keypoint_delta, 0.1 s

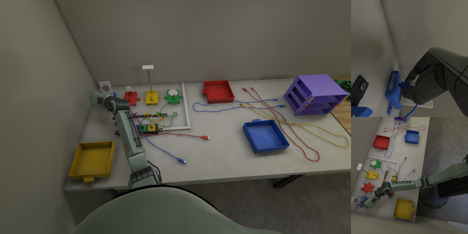R -397 668 651, -12 62 77, -98 -21 2, 2, tips 19 40 148, 22 69 150, 8 53 78, -13 50 70. Base. Head -17 51. Camera 721, 0 78 62, 100 0 0

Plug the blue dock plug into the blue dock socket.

R493497505505505494513509495t501505499i501495499m500500500r500500500 B500500500 E501500
